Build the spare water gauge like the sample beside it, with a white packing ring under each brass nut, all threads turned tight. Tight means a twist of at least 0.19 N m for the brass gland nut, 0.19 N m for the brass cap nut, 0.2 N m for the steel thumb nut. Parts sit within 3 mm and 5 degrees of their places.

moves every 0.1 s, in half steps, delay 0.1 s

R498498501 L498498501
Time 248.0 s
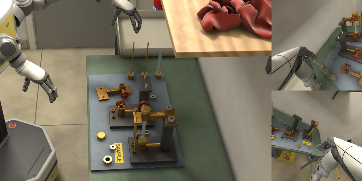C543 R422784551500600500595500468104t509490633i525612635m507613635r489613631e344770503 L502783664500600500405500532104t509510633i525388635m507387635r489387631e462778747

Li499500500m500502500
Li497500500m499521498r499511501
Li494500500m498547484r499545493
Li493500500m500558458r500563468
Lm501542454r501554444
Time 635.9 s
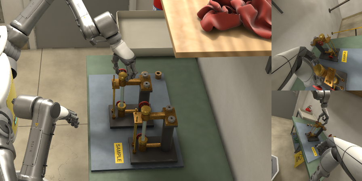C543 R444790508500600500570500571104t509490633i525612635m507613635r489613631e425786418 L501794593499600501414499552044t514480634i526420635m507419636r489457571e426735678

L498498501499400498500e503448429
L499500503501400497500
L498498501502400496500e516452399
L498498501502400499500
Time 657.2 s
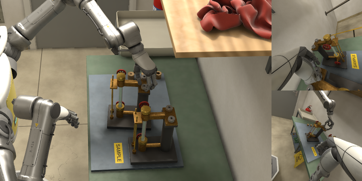C543 R445790508500600500570500571104t509490633i525612635m507613635r489613631e425786418 L524799584501600500427501568028t515469634i526425636m507425635r490457571e441738662

Li500506500
Lt500498500i500506500m499500500
Lt500503501i500506500
Lt500501500i500501499m500502499
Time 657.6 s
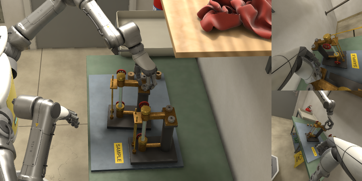C543 R445790508500600500570500571104t509490633i525612635m507613635r489613631e425786418 L524800584501600500427501568021t516466634i526431636m507426636r490457571e441738662

Lt501487496i498507497m500509497r500500499
Lt503474490i497513495m500515495r500500497
Lt504467485i497517494m499518493
Lt503468486r500500497
Lt503469486i497516494m500518493r500500497
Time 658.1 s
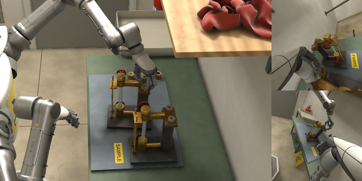C543 R445790508500600500570500571104t509490633i525612635m507613635r489613631e425786418 L524800584501600500427500568017t516464633i526433635m506428635r490457568e441738662

Lt503469486r500500497
L497498502500512500500t503469486r500500497
L496498500500534500500t503469486r500499497e522534506
L496498500500556500500t503469486r500499497
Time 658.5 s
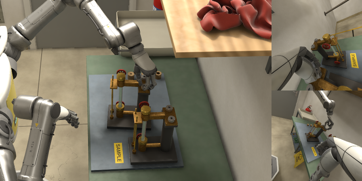C543 R445790508500600500570500571104t509490633i525612635m507613635r489613631e425786418 L523800584501600500430501571017t516463633i525434635m507428635r490457565e442740663

L494498501502572499500t503469486
L494498501501578502500t502469486r499499498
L495498503501582502500t502470487i499509497m499519492e550564462
L498498504498576501500t502471487i500504499r499499499
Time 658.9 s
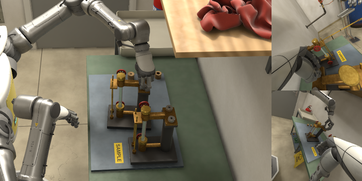C543 R444790508500600500570500571104t509490633i525612635m507613635r489613631e425786418 L522800584501600501472499596010t517461632i524441632m507428635r490455562e450753664

L498500501498562501500t500477489i500503499r500498499
L500502500501542502500t500477490i499507498m498521491
Lt502475488i499508497m498518493
Lt502474487
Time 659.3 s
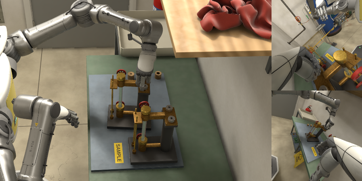C543 R444790508500600500570500571104t509490633i525612635m507613635r489613631e425786418 L521799585500600500517500599001t518456631i524445631m507432634r489453560e457761656

Lt503473487i499508497m499517493
Lt503473487
L509504499t502478490i499505498m500515494r500501501
L514504497t499496498i500494501m500505498r500502505
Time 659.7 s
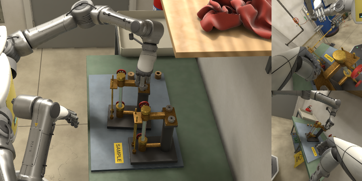C543 R444790508500600500570500571104t509490633i525612635m507613635r489613631e425786418 L521799585500600500519500598000t518455632i525446632m506433635r489453560e458761654

L517502497t497514502i502483503m501495500r500502507
L517500497t497519503i501482503m500492501r500503508
L517498497t496523503i501485502m500492501r500501507
Lt497520502
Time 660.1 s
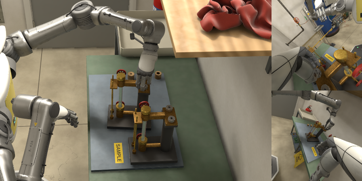C543 R444790508500600500570500571104t509490633i525612635m507613635r489613631e425786418 L523799585500600500519500598023t516467633i526429635m507427635r489456568e458762653

Lt499509500m500499500r500500502
Lt500499500
Lt501495500
hold
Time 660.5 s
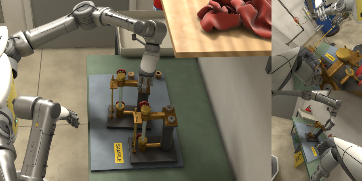C543 R444790508500600500570500571104t509490633i525612635m507613635r489613631e425786418 L524799584500600500519500598038t514478634i526424635m506424636r489457571e459761653

hold
L501502502
L499502503
hold
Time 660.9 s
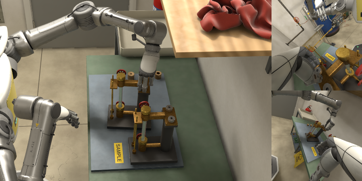C543 R445790508500600500570500571104t509490633i525612635m507613635r489613631e425786418 L524800584500600500519500598034t514475634i526424635m507424636r489457571e458762652

hold
hold
L498500501500478500500t500499500e488488516
L498500501500452500500
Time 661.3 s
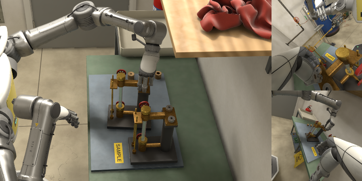C543 R445790508500600500570500571104t509490633i525612635m507613635r489613631e425786418 L524800584500600500516499599034t514475634i526424635m507424636r489457571e459762653

L498498504499434498500
L498500504499424498500e459452544
L498500501497428499500
L499500498496442498500
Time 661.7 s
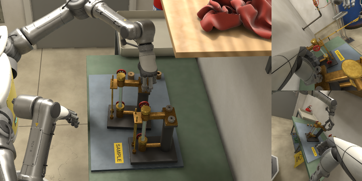C543 R444790509500600500570500571104t509490633i525612635m507613635r489613631e425786418 L525800584500600501467499594034t515474634i526424635m507424635r489457571e451754662

L500500500498468497500
L499498503499490498500
hold
hold
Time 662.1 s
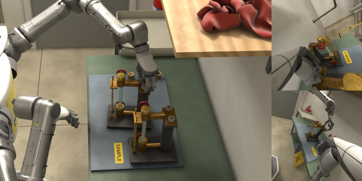C543 R445790508500600500570500571104t509490633i525612635m507613635r489613631e425786418 L525801584500600500449500586034t515474634i526424635m507424635r489457571e447748664

hold
hold
L496496500
hold
hold
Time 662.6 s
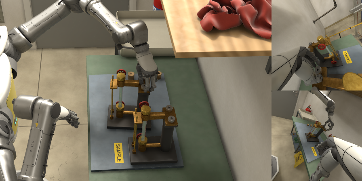C543 R445790508500600500570500571104t509490633i525612635m507613635r489613631e425786418 L525800584501600500449500586033t515474634i526424635m507424635r489457571e447747664

hold
Lt501497500i499504500m500504500
Lt501495500i499505500m500505500
Li500505500m500505500
Lt501496500i500505500m500505500
Lt500501500i500505500m500505500
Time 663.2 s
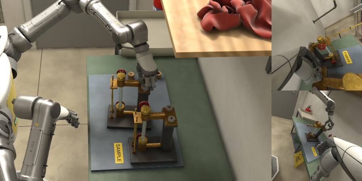C543 R445790508500600500570500571104t509490633i525612635m507613635r489613631e425786418 L525800584501600500449500586025t515470634i526429635m506429636r489457571e447747664

Li500505500m500505500
Lt500499500i500501500m500501500
Lt501485496i499506498m500506497r500500499
Lt503471491i498512496m500512494r500500497
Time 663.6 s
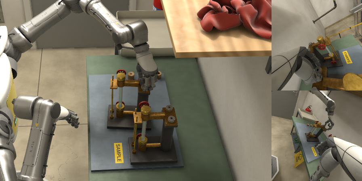C543 R445790508500600500570500571104t509490633i525612635m507613635r489613631e425786418 L525800584501600500449500586023t515471634i526433636m507432636r489457571e447747664

Lt504463485i497517493m499517491
Lt504465485r500500497
Lt504465485i497518493m499519491r500500497
L497496502500510500500t504465485m500518492r500500497e507504492
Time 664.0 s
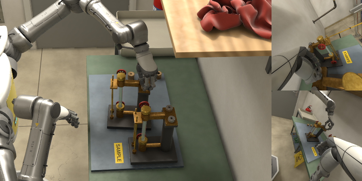C543 R445790508500600500570500571104t509490633i525612635m507613635r489613631e425786418 L525801584501600500449500586018t516467634i525434635m506433635r489457568e447747664

L496496500500530500500t504465485r500500497
L493498500502552499500t503466485r500499497
L491498501500568500500t503465485r500499497
L489498502501576502500t503466485r500499497
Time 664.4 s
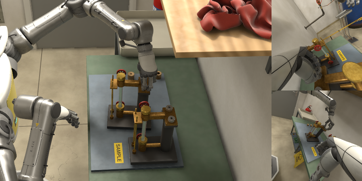C543 R445790508500600500570500571104t509490633i525612635m507613635r489613631e425786418 L525800584501600501475500597017t516467634i526434635m507433635r489456564e450752663

L489498502501580502500t503466485e545544433
L489498504500574500500t503466485m499519491r500499498e541530426
L493498504500564500500t503466485i498513495m499520490
L498498504501544502500t503466485i499507497m499522489r500498499
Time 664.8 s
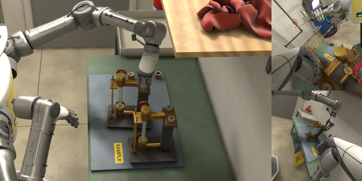C543 R444790508500600500570500571104t509490633i525612635m507613635r489613631e425786418 L523800585501600500529500596013t516466633i525442633m506432636r489455561e458762653

L500498500501520502500t502467486i499504498
Lt502468486i499501499m498523488
Lt502469486m496523488
Lt501471487m495524488
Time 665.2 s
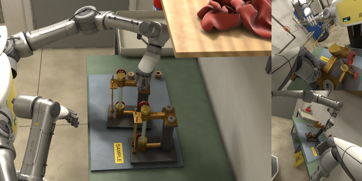C543 R444790509500600500570500571104t509490633i525612635m507613635r489613631e425786418 L522801586500600499542500591008t517462633i524445631m510432636r489453560e461764646

L506496494t500485495m497512495
L511496491t500501500m499500500
L515498489i500499500m501500500
Lt500500499m501500500
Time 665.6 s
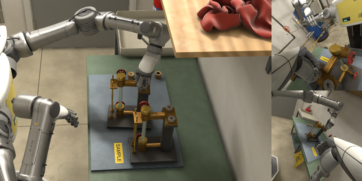C543 R444789509500600500570500571104t509490633i525612635m507613635r489613631e425786418 L523800585500600500542500591011t516464633i524444631m510430636r489453560e462764645

L509498492t500499499i500499500
L509496492m500500499
L507494492t500502500i500495501m499497499
L507496492t499507500i501486502m499494498r500502505
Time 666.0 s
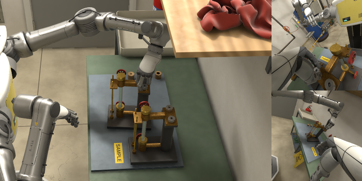C543 R444790509500600500570500571104t509490633i525612635m507613635r489613631e425786418 L523800585500600500543500590016t516467633i525442632m511428636r489453560e462764643

Lt499508501i501481503m497494499r500503507
Lt499508501i500481503m497498500r500503507
Lt499504501i499492502r500501506
Lt500500501i500500501
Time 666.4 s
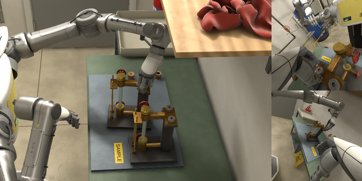C543 R445790508500600500570500571104t509490633i525612635m507613635r489613631e425786418 L525800583500600500542500591038t514476634i526421635m508423635r489457568e462764642

Lt500498500i500504500m499501500r500500503
L494498506
L495498507
L494496506
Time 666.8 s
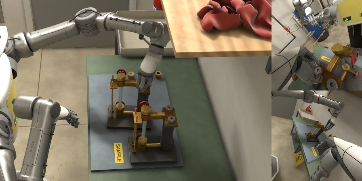C543 R445790508500600500570500571104t509490633i525612635m507613635r489613631e425786418 L524800585500600500542500591034t514474634i525424636m507424635r489457571e462764643

hold
hold
hold
L497490502
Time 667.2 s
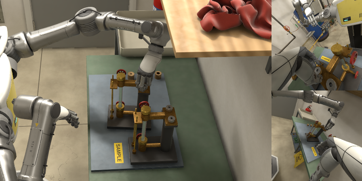C543 R445790508500600500570500571104t509490633i525612635m507613635r489613631e425786418 L524799585500600500542500591034t514474634i525424636m507424635r489457571e462763644

L497480502
L496464505500496500500
L497456506500486500500
L497472515500464500500e483474535
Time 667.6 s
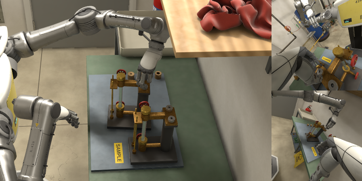C543 R445790508500600500570500571104t509490633i525612635m507613635r489613631e425786418 L524794585500600500540500592034t514474634i525424636m507424635r489457571e461762643

L498492524499442498500
L499502531499430498500
L499504531499428498500
L499504526499428498500e452464565
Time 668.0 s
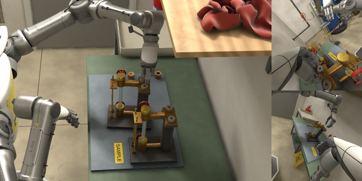C543 R444790509500600500570500571104t509490633i525612635m507613635r489613631e425786418 L525792590500600501497499600034t514474634i525424636m507424635r489457571e455756657

L498504524497426499500e450452549
L498504524497426499500
L497504527499428498500
L497504527499434498500
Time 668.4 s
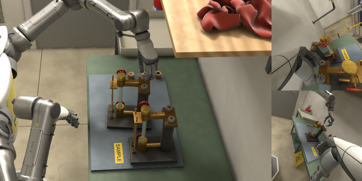C543 R444790508500600500570500571104t509490633i525612635m507613635r489613631e425786418 L525793595500600500445500584034t514474634i525424636m507424635r489457571e443746668

L498504524499440498500e463448496
L498508517499458498500
L499508510501474497500
L499506505502488499500
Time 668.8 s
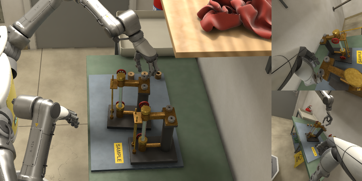C543 R444790508500600500570500571104t509490633i525612635m507613635r489613631e425786418 L525795599501600500418501557034t514474634i525424636m507424635r489457571e435736669

L498502504
L498498504500500500500
L497498502
L497500502
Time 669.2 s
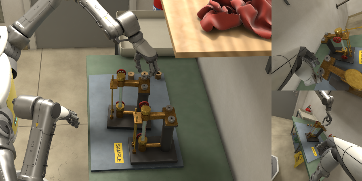C543 R445790508500600500570500571104t509490633i525612635m507613635r489613631e425786418 L525795599501600500416500554034t514474634i525424636m507424635r489457571e435735669

L498508501
L498518501
L497524502
L498522504
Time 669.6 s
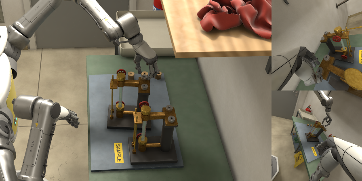C543 R445790508500600500570500571104t509490633i525612635m507613635r489613631e425786418 L525798599501600500416500554034t514474634i525424636m507424635r489457571e435736669

L498512504
hold
hold
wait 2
L500500500
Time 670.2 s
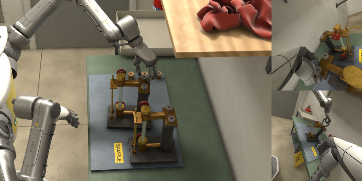C543 R445790508500600500570500571104t509490633i525612635m507613635r489613631e425786418 L525801599501600500416500554034t514474634i525424636m507424635r489457571e436737669

L501500497
L501500497
hold
hold
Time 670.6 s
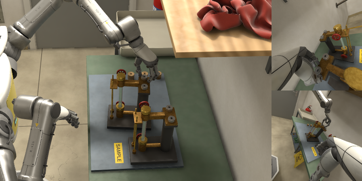C543 R445790508500600500570500571104t509490633i525612635m507613635r489613631e425786418 L526801599501600500416500554034t514474634i525424636m507424635r489457571e436737668

hold
Lt500498500i500504500m500503500
L495498503t501496500i500506500m500505500
Lt501496500m500505500
L495498503500502500500t501496500i500506500m500505500
L497498502500522500500t500501500i500506500m500505500
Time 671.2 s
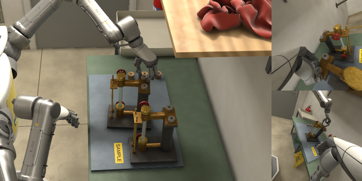C543 R445790508500600500570500571104t509490633i525612635m507613635r489613631e425786418 L525801599501600500416500554027t515472634i525429636m507428635r489457571e436737669

L496498500500544500500i500506500m500505500
L496500500498562501500i500506500m500505500
L494500501499574503500t500499500i500502500m500501500e542570506
L492500502501580502500t501485497i499507497m500506497r500500499
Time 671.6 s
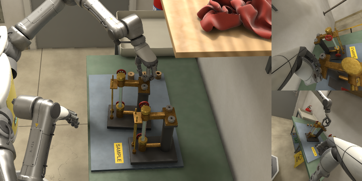C543 R445790508500600500570500571104t509490633i525612635m507613635r489613631e425786418 L525801598501600500435500576022t515473634i526435636m507433636r489457571e440745672

L489498502500580500500t503472491i497513494m500512494r500500497
L491498505500570500500t504463485i497517492m499517491e545546465
L491498505500556500500t503469488i497515494m499516492r500500497e537528460
L492498502500532500500t503469488i497516494m499517492r500500497
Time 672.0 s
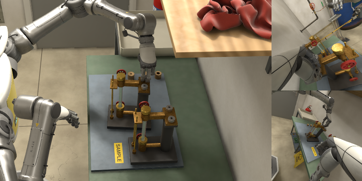C543 R445790508500600500570500571104t509490633i525612635m507613635r489613631e425786418 L524801599501600500487500599017t515468634i525436635m506433635r489457569e449758669

L494496501500512500500t503468487m500518491r500500497
Lt503468487r500500497
Lt503468487r500499497
Lt501476491i498512495m501514493
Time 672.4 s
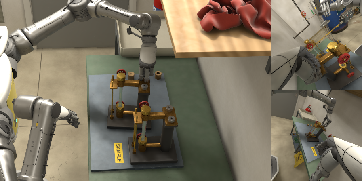C543 R445790508500600500570500571104t509490633i525612635m507613635r489613631e425786418 L524801599501600500501500600016t516467633i525438635m504433635r489457565e452760666

L503498501t500492498i499504499m501505498r500500501
L507498500t500501500i500499500m501500500r500501502
L507498500m500499500
L505498501m500498500
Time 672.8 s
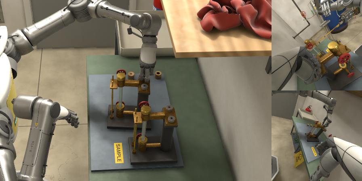C543 R444790508500600500570500571104t509490633i525612635m507613635r489613631e425786418 L524801599500600500502500600018t515469634i525436635m504433635r489456565e452760665

L504496502t500499500i499500500
L501492502502496499500t500501499i499499499m500496500
L499492503502476499500t499505499i499493499m500493500r500500502
L498492504499454498500t499506500i500490499m502494500r500500504
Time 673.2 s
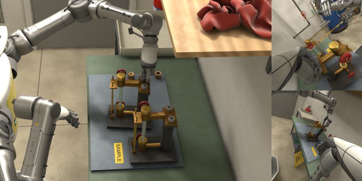C543 R445790508500600500570500571104t509490633i525612635m507613635r489613631e425786418 L525800599500600500501500600024t515472634i525433636m504431635r489457565e453760664

L496494505499436498500t499504500i501490500m502496500r500500504e461460536
L497496502499424498500t500500501i501496501m502498500r500500503
L496496500499420498500r500500502e452434513
L497500502499422498500t500498500
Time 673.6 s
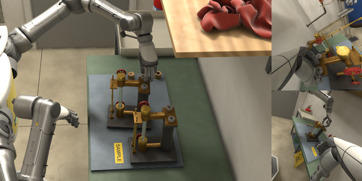C543 R444790508500600500570500571104t509490633i525612635m507613635r489613631e425786418 L525800599500600501457499591037t514476634i525423635m506425635r489457570e444751671

L498504501499430498500i500501500m501500500r500500501
L498506501499444498500t500499500e474446475
L497504502499468498500
hold
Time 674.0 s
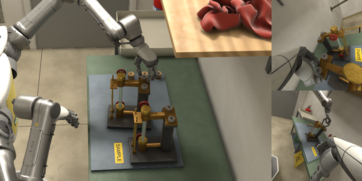C543 R445790508500600500570500571104t509490633i525612635m507613635r489613631e425786418 L525801599500600500418500558034t514475634i526424636m507424635r489457571e436738669

hold
hold
hold
hold
